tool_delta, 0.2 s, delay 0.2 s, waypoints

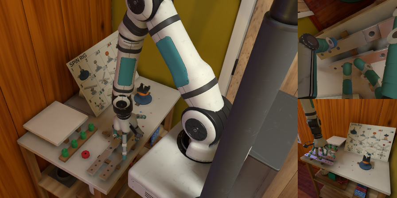R -36 885 787, 9 99 12, -94 4 34, 38, tips 0 -43 147, 110 -36 132, 12 17 147, -10 13 147, -113 -37 129. Base. Camera 952, 4 65 76, 100 -7 0

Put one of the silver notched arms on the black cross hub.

R508501541500500500499t500499500i502499497m500500500r500499500l500500500 B500500500
